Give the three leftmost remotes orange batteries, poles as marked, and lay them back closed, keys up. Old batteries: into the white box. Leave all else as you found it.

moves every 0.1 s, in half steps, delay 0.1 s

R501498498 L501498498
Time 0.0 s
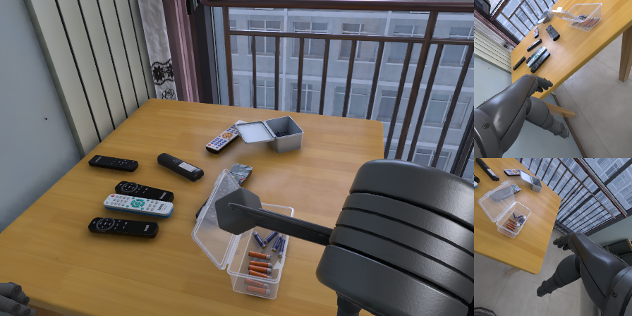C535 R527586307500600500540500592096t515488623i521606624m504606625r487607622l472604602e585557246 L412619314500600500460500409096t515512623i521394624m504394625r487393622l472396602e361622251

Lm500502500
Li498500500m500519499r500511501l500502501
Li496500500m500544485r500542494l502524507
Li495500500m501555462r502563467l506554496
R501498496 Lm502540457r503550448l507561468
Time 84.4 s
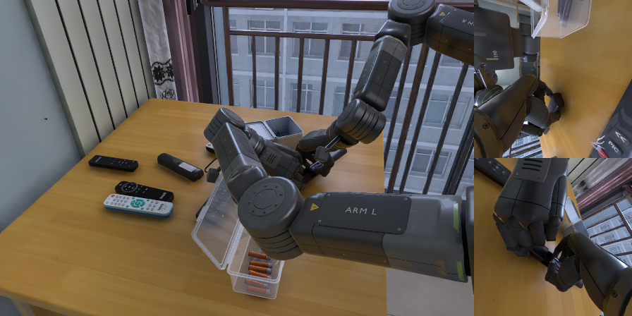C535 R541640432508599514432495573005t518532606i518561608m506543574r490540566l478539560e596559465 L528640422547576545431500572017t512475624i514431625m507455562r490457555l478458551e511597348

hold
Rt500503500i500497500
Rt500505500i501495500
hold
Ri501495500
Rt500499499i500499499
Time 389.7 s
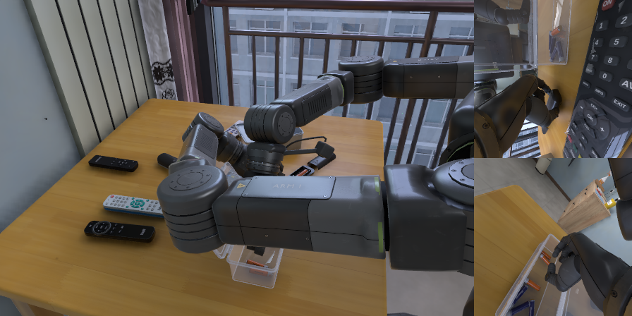C535 R505631367490599502477500403007t518531606i518563607m506544575r490540566l479539559e568586445 L517641417549576543434500575013t513467622i514423623m506455563r490457556l478458551e484586344

R510514524504502522500t498487503i498513503
R505510512503500511500
R503508505t499496501
R502508501
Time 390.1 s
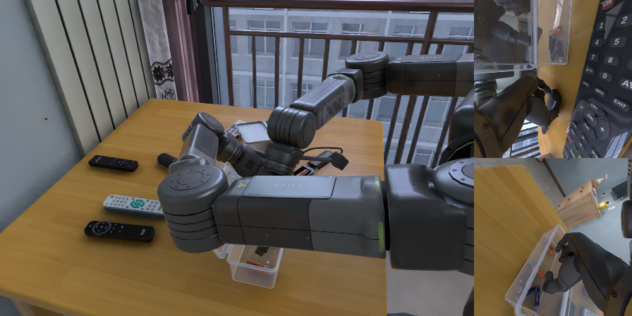C535 R506635373474596506476500403032t516515609i516580610m506544575r490540566l479539559e573587452 L517641417549576543434500575013t513467622i514423623m506455563r490457556l478458551e484586344

R502506501
R502506501
R502506501
R502506501
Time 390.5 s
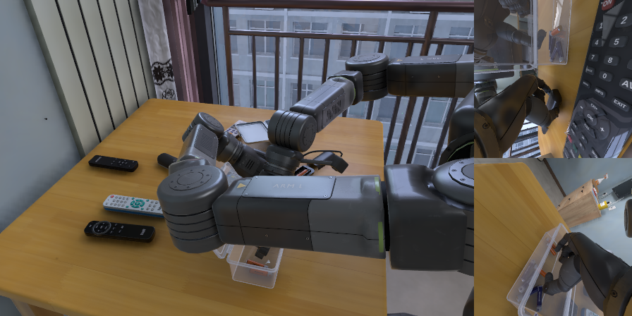C535 R506637373474596506476500403033t515513609i515580610m506543575r490540566l479539559e573589452 L517641417549576543434500575013t513467622i514423623m506455563r490457556l478458551e484586344

R502506501
R502506499
R502506499
R502510501
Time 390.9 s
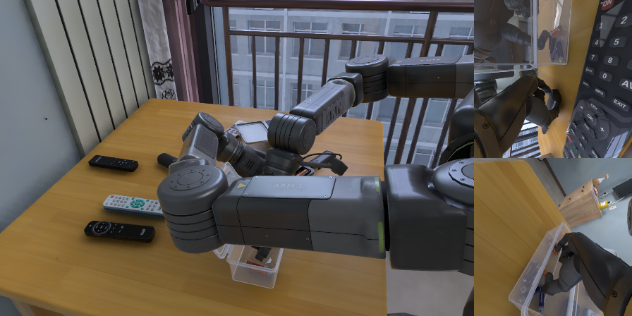C535 R506638373474596506476500403033t515513609i515580610m506543575r490540566l479539559e573589452 L517641417549576543434500575013t513467622i514423623m506455563r490457556l478458551e484586344

R502512501
R502514501
R502514501
R499508496
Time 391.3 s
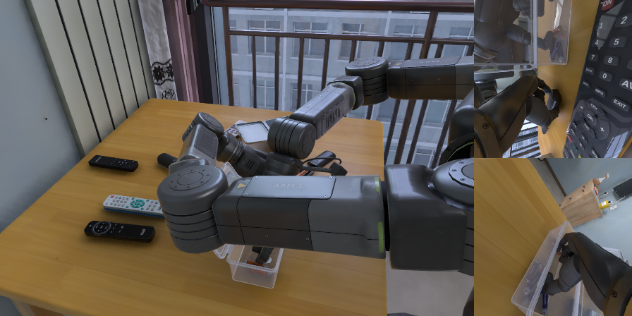C535 R506641373474596506476500403033t515513609i515580610m506544575r490540566l479539559e574591452 L517641417549576543434500575013t513467622i514423623m506455563r490457556l478458551e484586344

R499502489
R498500485
R498500485
R498500483
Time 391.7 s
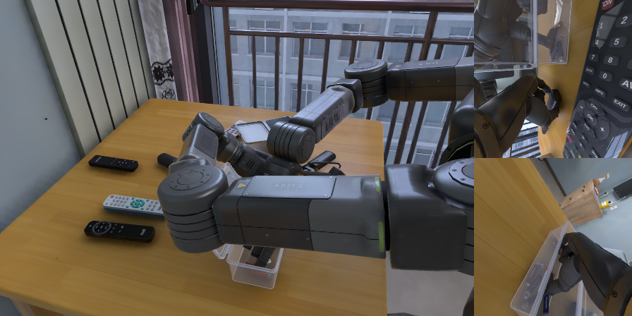C535 R506642371473596506476499403033t515513609i515579610m506544575r490540566l479539559e572592450 L517641417549576543434500575013t513467622i514423623m506455563r490457556l478458551e484586344

R500500484t501503498i501498498
R501502490t501505497i501496497
R500504494t501505498i501496498
R501504496t500504499i500496500
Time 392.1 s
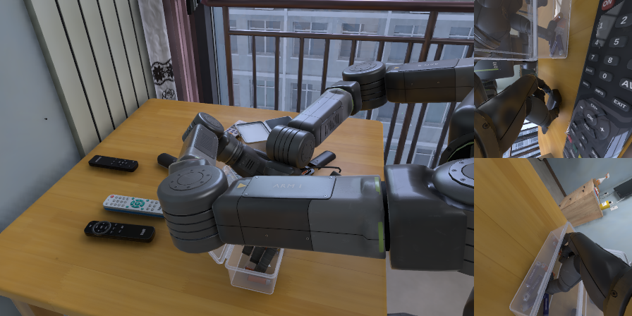C535 R505642368474596506476500403028t516517607i516576608m506543575r490540566l479539559e571592448 L517641417549576543434500575013t513467622i514423623m506455563r490457556l478458551e484586344

R501504496t500502500i500499500m500500499r500500499
Rt500504499i500497499m500500497r500500497l500500498
R502504499502500501500i500497499l500500497
Rt500503499i500498500m500500497r500500497
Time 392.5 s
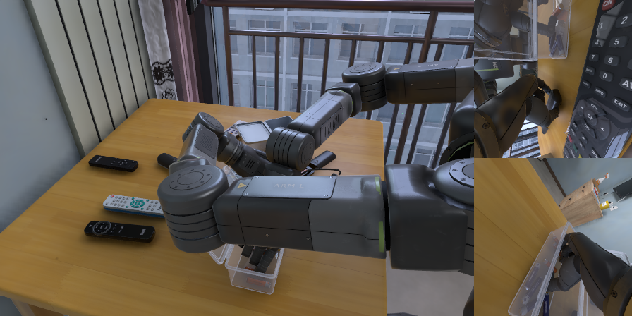C535 R505642367473596506476499403023t516520606i517573606m506544573r490540565l479539559e571592448 L517641417549576543434500575013t513467622i514423623m506455563r490457556l478458551e484586344

R502504501m500500497r500500497l501500498
Rt501503500i500498501m500500497r500500497l501501498
Rm500500497r500500497l500501498
Ri500498501m500500497r500500497l500500498
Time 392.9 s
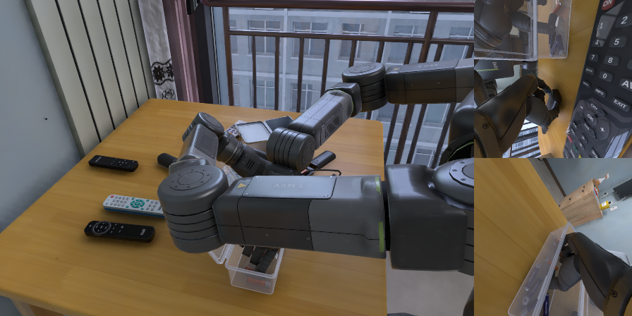C535 R505643367473596506476499403018t516524606i517570606m506544569r490540562l479540556e571592448 L517641417549576543434500575013t513467622i514423623m506455563r490457556l478458551e484586344

Rt500502500i500498501m500500497r500501498l500500498
Rt500502500i500498501m500500497r500501498l500501498
Rt500502500m500501498
Rt500502499i500498500r500501499
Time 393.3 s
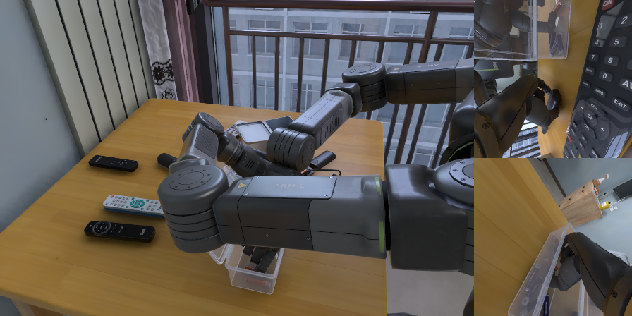C535 R505642367473596506476499403014t517527606i517567606m506544566r490541559l479540553e571592448 L517641417549576543434500575013t513467622i514423623m506455563r490457556l478458551e484586344

Rt500502499i500498500 Lt507461479
Rt500502500i500498500r499501499
Ri500498500
Rt500502500i500498500
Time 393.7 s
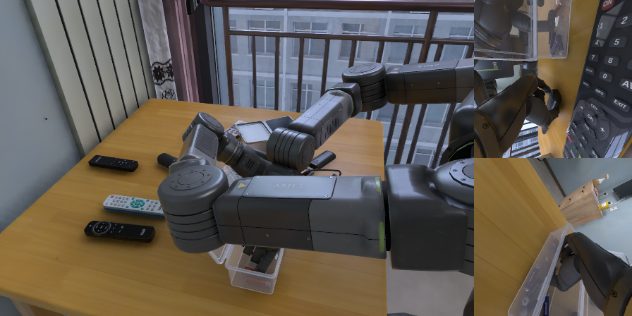C535 R505642367473596506476499403011t517529605i518566606m506545565r490542557l478541552e571592447 L517641417549576543434500575013t513467622i514423623m506455563r490457556l478458551e484586344

Rt501502500i500497501
Rt501498501i500501502m500499509r500498508l501498506
Rt500497501
Ri500502502
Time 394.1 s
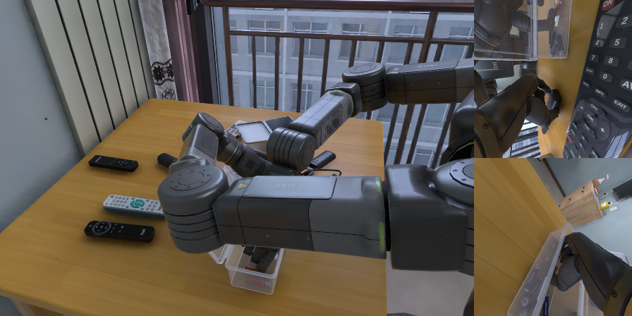C535 R505642367473596506476499403009t518531606i518565607m506544567r490541559l479540554e571592447 L517641417549576543434500575013t513467622i514423623m506455563r490457556l478458551e484586344

Rm500500503r500500502l500500502
Rr500500501l500500502
Rl500500501
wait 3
R503500505496498501500t500505500i500495500
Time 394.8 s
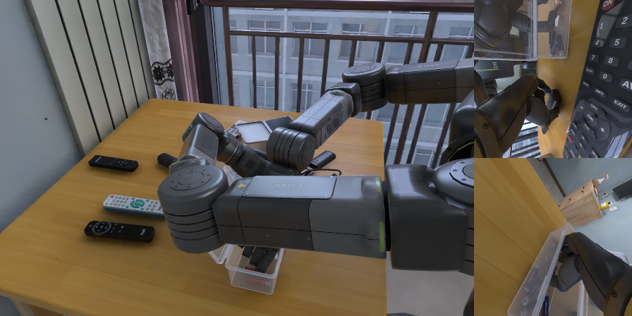C535 R505642367473596506476499403012t517528606i517566608m506543574r490540566l478539559e571592448 L517641417549576543434500575013t513467622i514423623m506455563r490457556l478458551e484586344

R505496505491498502500t500502499i500498499m500500499
R504496507493498502500t501504499i501496498m500500497r500500497l501500497
R504496507t501503499i501497499
R504498507m500500497r500500497
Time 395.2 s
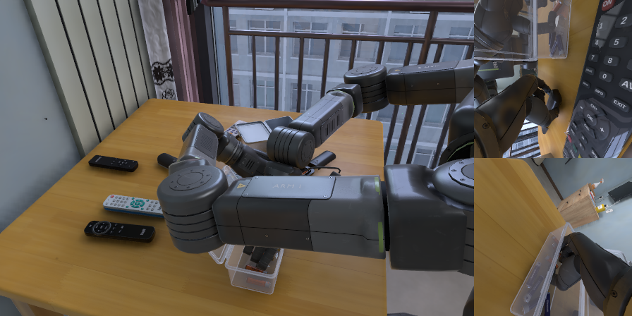C535 R505642368472596501477494403005t518532605i518562607m506543572r490540563l479539557e573594450 L517641417549576543434500575013t513467622i514423623m506455563r490457556l478458551e484586344

R504500507t500500501i500499501m500500502r500500503l500500502
R503504505t500499500i500499500r500501503
R502506501t499499501i499500501
R502506499r500500501l500500501
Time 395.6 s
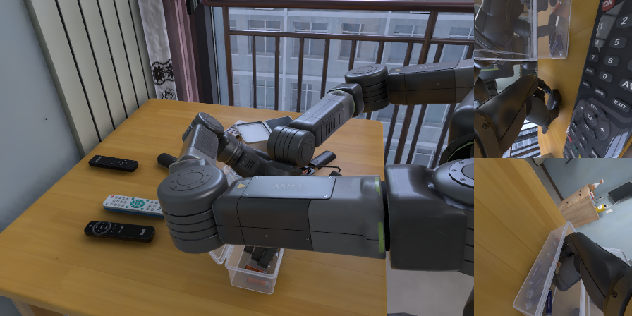C535 R506643369472596501477495403004t518533606i518561607m506543573r490540566l479539559e574594450 L517641417549576543434500575013t513467622i514423623m506455563r490457556l478458551e484586344

R501502498t500500501
R501502496
hold
hold
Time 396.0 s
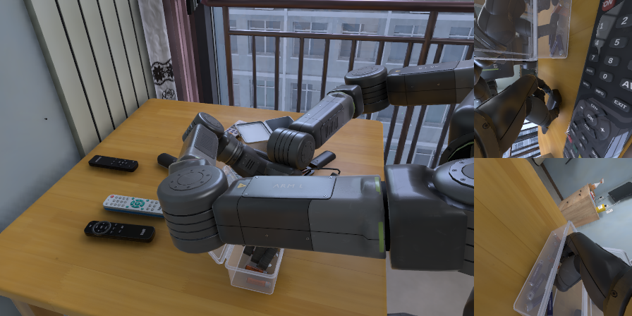C535 R505643368472596501477494403004t517533606i518561608m506543574r490540566l478539560e574595450 L517641417549576543434500575013t513467622i514423623m506455563r490457556l478458551e484586344

Rt500502500i500497500
Rt500505500i500495500
hold
R502502501i500495500
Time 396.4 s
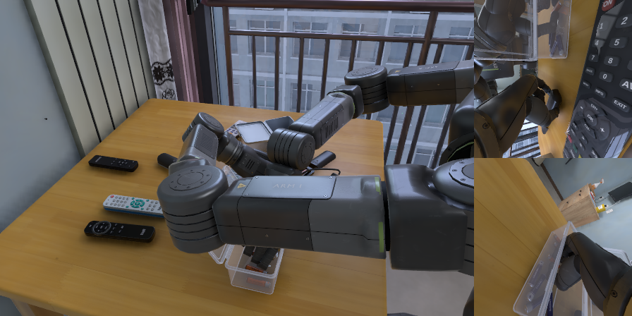C535 R505643368472596501477494403000t517536606i518558608m506543574r490540566l478539560e573595450 L517641417549576543434500575013t513467622i514423623m506455563r490457556l478458551e484586344

Rt500498499i500499499
Rt501501498i501497498m500500498r500500498l501501498
Rm500500497r500500497
R502502501t501503499m500500497r500500497l501500497
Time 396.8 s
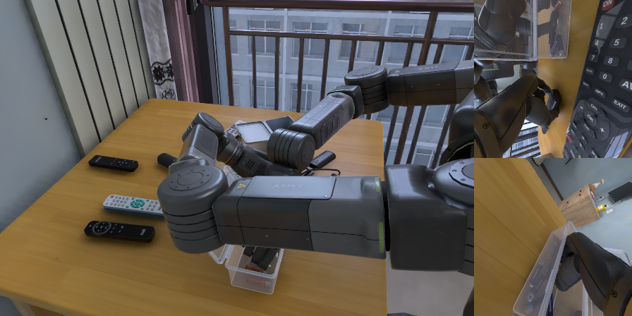C535 R505644368472596501477494403000t517535605i519557607m507543572r490540564l479540558e573595449 L517641417549576543434500575013t513467622i514423623m506455563r490457556l478458551e484586344

Rm500500497r500500497l500500498
Ri500497500m500500497r500500497l500500498
Rm500500497r500500497l500500498
hold
R502498501m500500497r500501498l500501498
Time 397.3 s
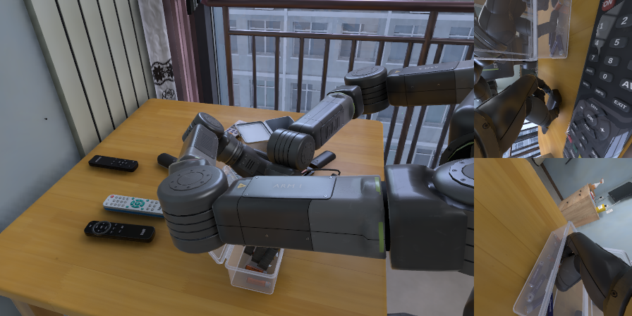C535 R505644368472596501477494403000t517535605i519556607m507543568r490540561l479540555e573595449 L517641417549576543434500575013t513467622i514423623m506455563r490457556l478458551e484586344

R502492501e496488501
R502486501
R502480501m500501499r500501499
R502470501t500502500i500498499m500501501r500501500
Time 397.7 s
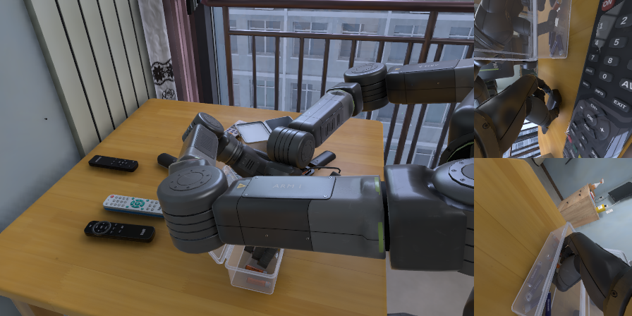C535 R505642368472596501477495403000t518535606i519556608m507544565r490541559l478541553e573593450 L517641417549576543434500575013t513467622i514423623m506455563r490457556l478458551e484586344

R502452501m500500502l500500501
R502436501r500500501
R502422501m500500502
R502434501
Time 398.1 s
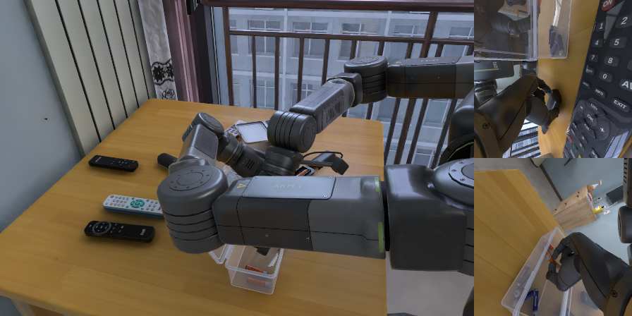C535 R505630368472596501477495403000t517535606i519556608m507544567r490541560l478541554e572587451 L517641417549576543434500575013t513467622i514423623m506455563r490457556l478458551e484586344

R502464499
hold
hold
hold
R502498501
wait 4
R515472537499484496500
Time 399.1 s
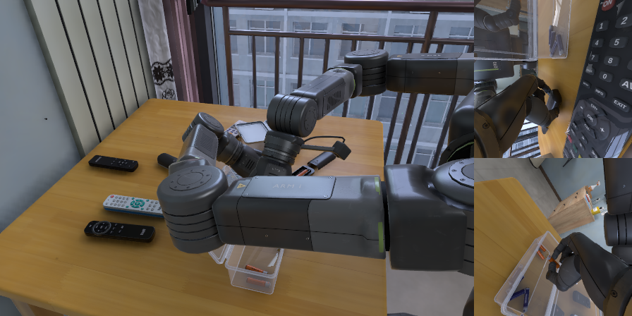C535 R505626368472596501477495403000t517535606i519556608m507544568r490541560l478541554e571585451 L517641417549576543434500575013t513467622i514423623m506455563r490457556l478458551e484586344

R530448572498468491500
R539432594499460489500
R541436592499458487500
R537446591499458487500t500503499
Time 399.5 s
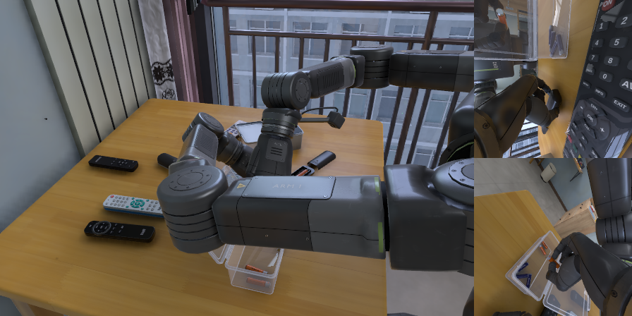C535 R511616382478597495498495400000t517535606i519556608m507544568r490541560l478541554e577582458 L517641417549576543434500575013t513467622i514423623m506455563r490457556l478458551e484586344

R537458591501458488500t501504498i501497499m500500499e517478521
R540476590504458486500l501500499
R539490592504458486500i501496498m500500498r500501499
R540512590504460486500r500501498
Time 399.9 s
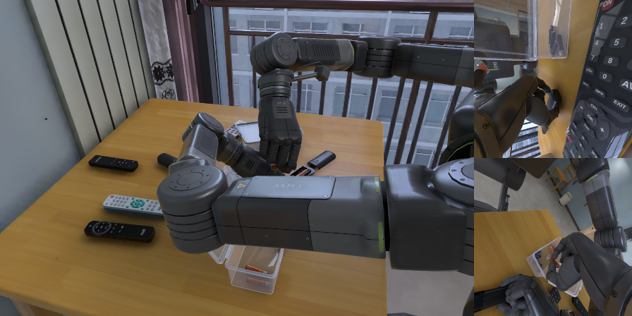C535 R518609398486599492523495403000t518536606i519556608m507544567r490541560l478541554e580579462 L517641417549576543434500575013t513467622i514423623m506455563r490457556l478458551e484586344

R539528592505460489500t500504498m500501498l500500499
R540544590505458489500e510504509
R538556589507458489500e508484510
R535562582507462489500e508474510
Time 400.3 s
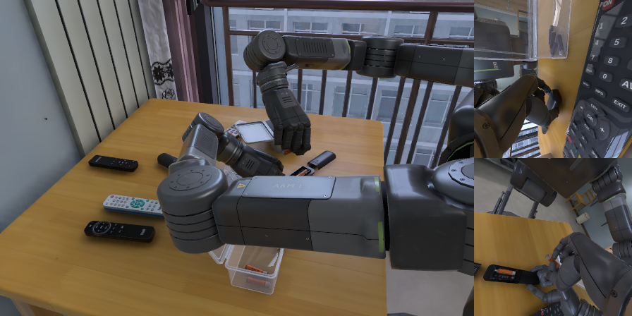C535 R526614416496600492549494413000t518536606i519556608m507545565r490542558l479541553e583581464 L517641417549576543434500575013t513467622i514423623m506455563r490457556l478458551e484586344

R533562575507466491500e505488505
R524564550506476493500e502512499
R514562525503488497500e499526496
R507542506502496499500t500503498i500497498
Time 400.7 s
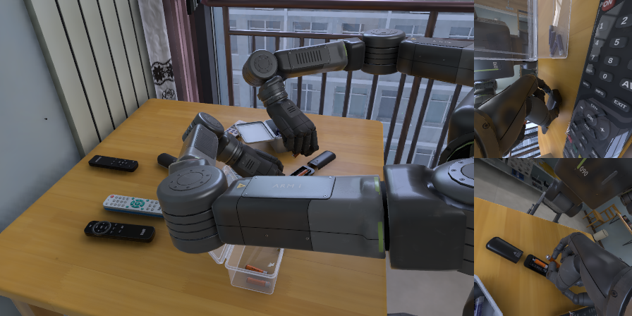C535 R532628431504600496567494426000t517536606i519556608m507545565r490542558l478541553e584579465 L517641417549576543434500575013t513467622i514423623m506455563r490457556l478458551e484586344

Rt500502499i500498499m500499501r500500501
Rm500499502l500500501
Rr500499502
Rm500500502l500500502
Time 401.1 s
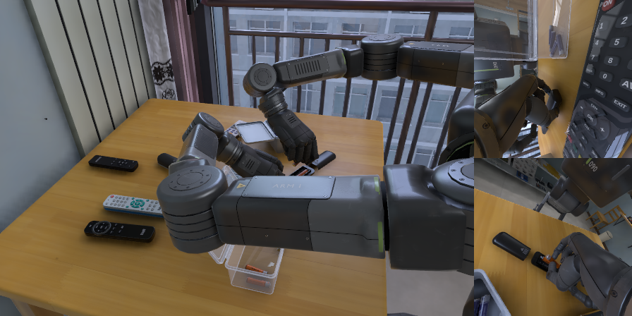C535 R532633431504600497569494427000t517535606i519556608m507544566r490542559l478541553e584581465 L517641417549576543434500575013t513467622i514423623m506455563r490457556l478458551e484586344

hold
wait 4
R504514501498500501500
R504528499497500503500
R504530499497502503500
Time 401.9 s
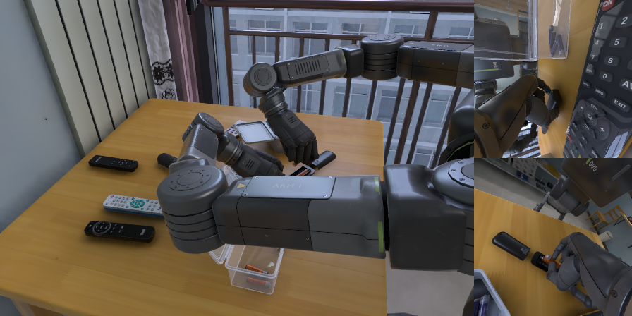C535 R532634431504600496569494427000t517535606i519556608m507544567r490541560l478541555e584582465 L517641417549576543434500575013t513467622i514423623m506455563r490457556l478458551e484586344

R502522499
R502516501
R502514499
hold
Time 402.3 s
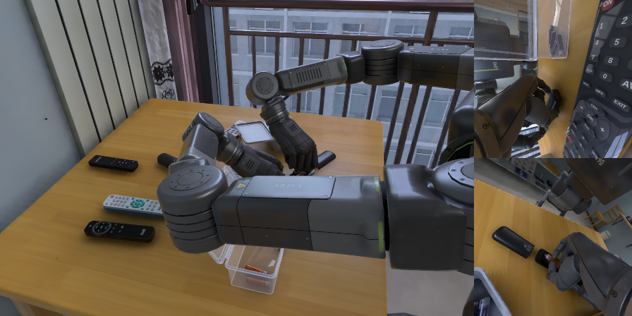C535 R533639431503600495568494427000t517535606i519556608m507544567r490541560l478541555e585585465 L517641417549576543434500575013t513467622i514423623m506455563r490457556l478458551e484586344

hold
R502500501
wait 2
Rt500502499
Rt500499500i500499500
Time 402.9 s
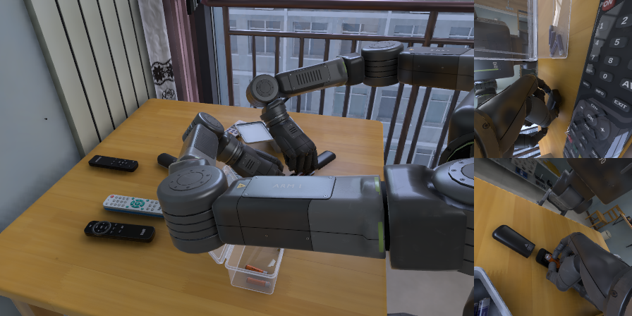C535 R533640431503600495568494427000t517535606i519556608m507544567r490541560l478541555e585586465 L517641417549576543434500575013t513467622i514423623m506455563r490457556l478458551e484586344

Ri500501500
Rt500498500i500502500
Rt500497500i500503500
Ri499504500
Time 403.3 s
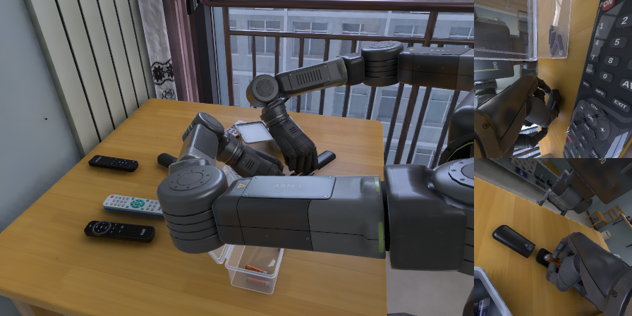C535 R533640431503600495568494427001t517534606i519557607m507544568r490541560l478541555e585586465 L517641417549576543434500575013t513467622i514423623m506455563r490457556l478458551e484586344

Rt500499500i499504501
Ri499504501
R501492498
R501480498 Lt509461479
R500470500500504500500t500495501i499508501m500500502r500500502l500500501
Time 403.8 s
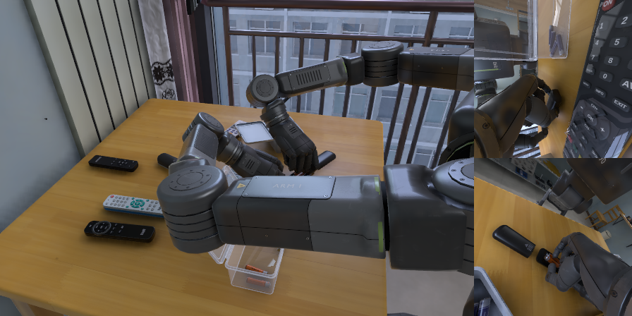C535 R533640431503600495568494427005t517532606i518561607m507544568r490541560l478541555e585586465 L517641417549576543434500575013t513467622i514423623m506455563r490457556l478458551e484586344

R502468501500512500500t500489500i499511500m500499504r500499503l501499503
R502474501498522499500t498485501i498515500m500500505r500499504l501498503
R502486501496530499500t497483507i498516507l501499503e519494515
R500494500497536497500t498487510i499510509m500500503r500500502l500500502
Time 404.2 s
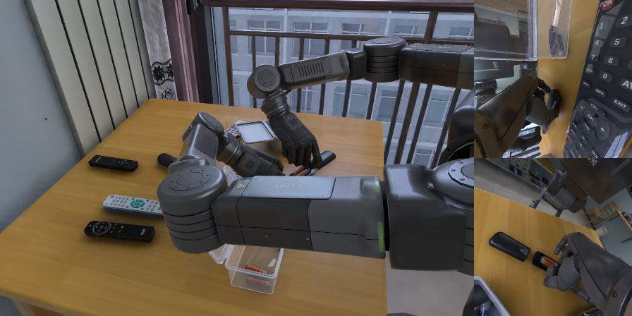C535 R533634431502600494560494420025t516519607i516575608m507544572r490540564l479539558e588583468 L517641417549576543434500575013t513467622i514423623m506455563r490457556l478458551e484586344

R500496500497538497500i499507508r500500502
R500494500496538499500l500500501
R502496501496538499500t500498502
R502496499496538499500
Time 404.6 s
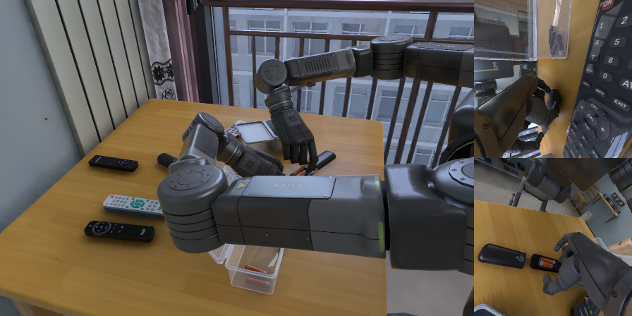C535 R532634431502600491540491409040t515509616i515585618m507543574r490540566l479539559e592584471 L517641417549576543434500575013t513467622i514423623m506455563r490457556l478458551e484586344

R500496500496538499500
R500494500496538499500e536500518
R500494500496538499500
R502494501496538499500
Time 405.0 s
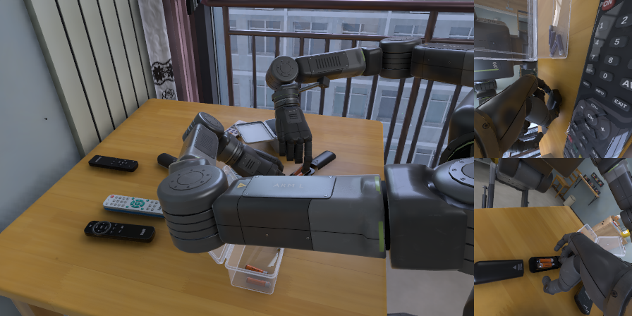C535 R532633431501599488513488402041t515508618i515585618m507543574r490540566l479539560e600585474 L517641417549576543434500575013t513467622i514423623m506455563r490457556l478458551e484586344

R502496501496538501500
R501496498496538501500
R501496498496538501500
R501496498496538501500e539496515
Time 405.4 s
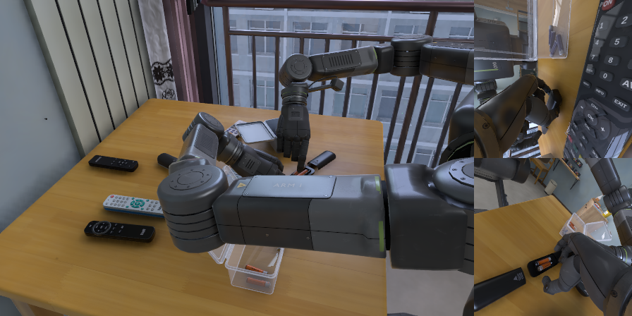C535 R532632431497599486483485403041t515508618i515585618m507543574r490540566l479539560e610586478 L517641417549576543434500575013t513467622i514423623m506455563r490457556l478458551e484586344

R502496501496538501500
R502494501498538501500
R501494498498538501500
R501496498498538501500
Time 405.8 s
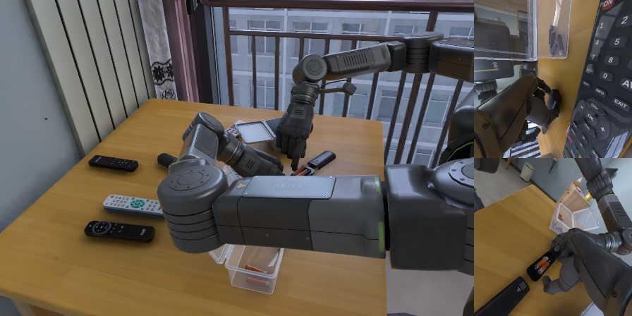C535 R532632431493599485461483410041t515508618i515585618m507543574r490540566l479539560e616585481 L517641417549576543434500575013t513467622i514423623m506455563r490457556l478458551e484586344

R501496498498538501500
R502496501497538503500
R501494498497538503500e531482507
R501496498497530503500
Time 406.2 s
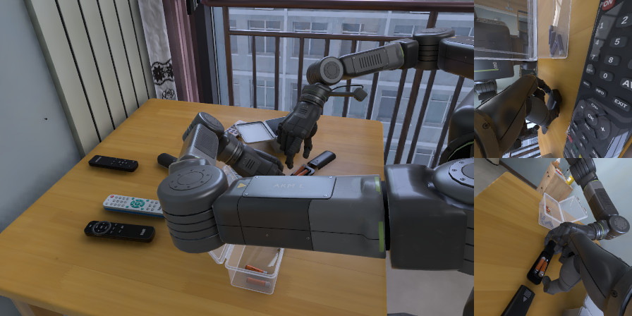C535 R531631431488598485438481424041t515508618i515585618m507543574r490540566l479539560e623584482 L517641417549576543434500575013t513467622i514423623m506455563r490457556l478458551e484586344

R501496498498516501500
hold
hold
hold
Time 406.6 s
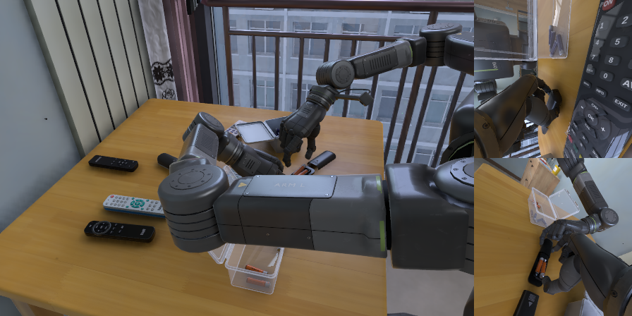C535 R531631431485598485428479433041t515508618i515585618m507543574r490540566l479539560e626582483 L517641417549576543434500575013t513467622i514423623m506455563r490457556l478458551e484586344

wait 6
R501498498
hold
R499498498
hold
R501498498
hold
hold
R500510500500498500500
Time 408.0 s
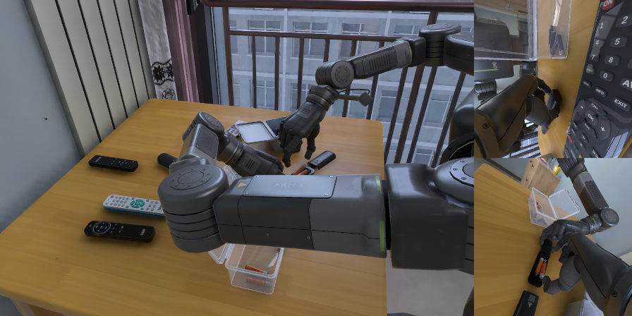C535 R531631430485598486429479433041t515508618i515585618m507543574r490540566l479539560e626582483 L517641417549576543434500575013t513467622i514423623m506455563r490457556l478458551e484586344

R498518499
R493516494500498500500
R491506489
R489502487
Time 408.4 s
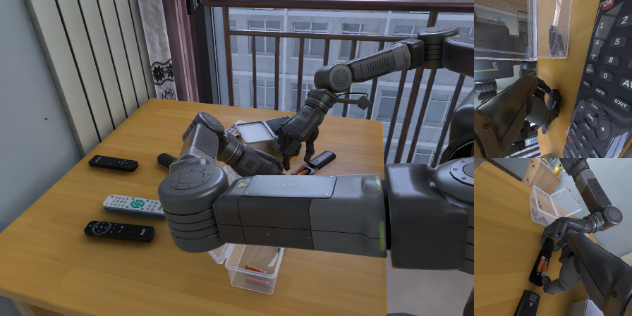C535 R531633430485598485429479433041t515508618i515585618m507543574r490540566l479539560e625584482 L517641417549576543434500575013t513467622i514423623m506455563r490457556l478458551e484586344

R491502489
R492504490
R494506492t501502499
R494510492t501504499
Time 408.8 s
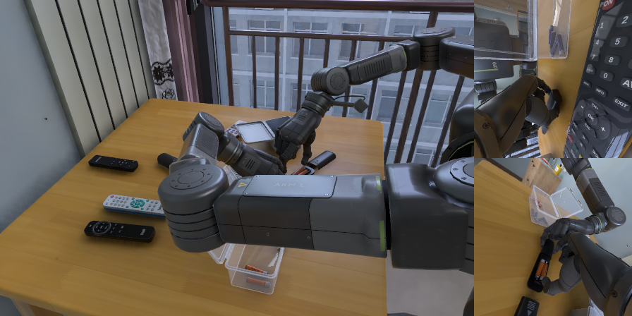C535 R528634428485598486429479432044t514505618i515585618m507543574r490540566l479539560e622584482 L517641417549576543434500575013t513467622i514423623m506455563r490457556l478458551e484586344

R494512492
R496512491t500505499
R498510493t500506499
R503508497
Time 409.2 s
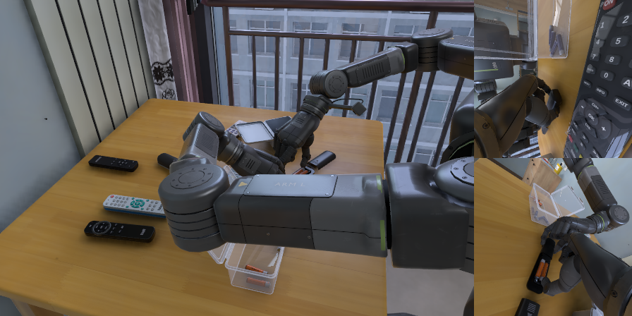C535 R528636428485598486429480432044t515505617i515585618m507543574r490540566l479539560e621585482 L517641417548576543434500575013t514467622i514423623m506455563r490457556l478458551e484586344

R506506500t500507499
R508502502
R510496503e512496503
R506486502t501503500
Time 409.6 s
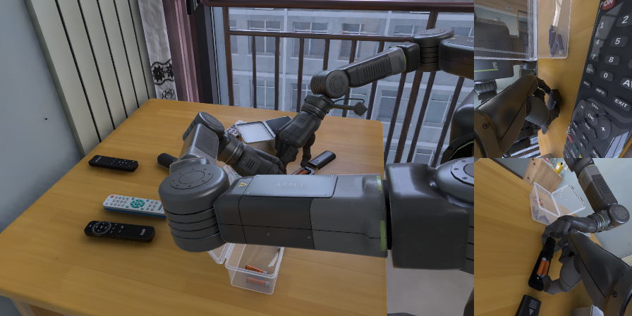C535 R529636429486598486429480432039t515510617i515585618m507543574r490540566l479539560e623585482 L517641417549576543434500575013t513467622i514423623m506455563r490457556l478458551e484586344

R504480501t501501500
R502474501t501500500
R502474499t500497500
R501478498t500496501
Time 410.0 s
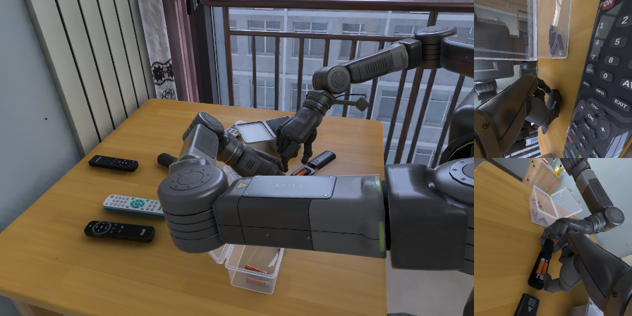C535 R530633429485598485429479432037t515512616i515585618m507543574r490540566l479539560e624583482 L517641417549576543434500575013t513467622i514423623m506455563r490457556l478458551e484586344

R500482500
hold
hold
hold
